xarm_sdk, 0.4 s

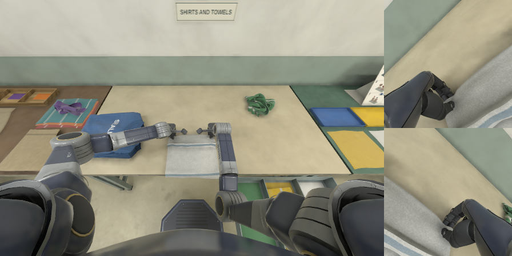R 541 -118 818, -6 0 -100, 100 7 -6, 2, tips 16 39 123, 21 56 125, 4 57 125, -13 51 122, -28 53 109. L 536 120 818, -6 0 -100, -100 5 6, 3, tips 15 -37 123, 21 -55 126, 4 -55 125, -13 -49 122, -28 -51 109. Base. Head 0 54. Camera 105 1 1516, 58 0 -81, 0 -100 0
right.set_servo_cartesian([541.1, -118.1, 818.0, -176.4, 0.0, 93.8])
right.set_gripper_position(21)
right.move_thumb(15.8, 39.0, 122.9)
right.move_index(21.3, 56.2, 125.2)
right.move_middle(4.2, 56.7, 124.9)
right.move_ring(-12.7, 51.2, 121.5)
right.move_little(-28.0, 52.9, 109.0)
left.set_servo_cartesian([536.1, 120.3, 818.0, 176.3, -0.1, -92.9])
left.set_gripper_position(27)
left.move_thumb(14.6, -37.3, 123.4)
left.move_index(21.2, -55.4, 126.3)
left.move_middle(4.0, -55.1, 125.2)
left.move_ring(-12.8, -49.3, 121.7)
left.move_little(-27.5, -51.1, 109.3)
base.move(0.0, 0.0, 0.0)
head.move(0.0, 54.4)

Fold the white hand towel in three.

right.set_servo_cartesian([540.3, -118.5, 815.9, -176.2, 0.1, 93.8])
right.set_gripper_position(0)
right.move_thumb(16.8, 52.9, 117.8)
right.move_index(20.3, 45.7, 121.2)
right.move_middle(4.5, 52.5, 123.6)
right.move_ring(-12.7, 50.5, 121.5)
right.move_little(-27.8, 53.5, 108.9)
left.set_servo_cartesian([535.1, 120.9, 815.4, 176.1, 0.0, -92.9])
left.set_gripper_position(4)
left.move_thumb(16.9, -54.0, 117.4)
left.move_index(20.0, -42.5, 121.6)
left.move_middle(4.0, -49.6, 123.2)
left.move_ring(-12.8, -47.9, 121.7)
left.move_little(-27.5, -49.7, 109.3)
base.move(-0.1, 0.0, 0.0)
head.move(0.1, 54.4)
